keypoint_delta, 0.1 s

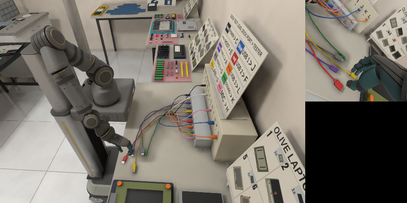R -161 706 457, -1 100 -5, 95 -1 -30, 23, tips 13 22 105, 20 57 105, 6 58 105. Base. Camera 776, -4 67 74, 100 5 0

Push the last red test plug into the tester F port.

R496513501493500501501500497t500500500m499500500 B500500500
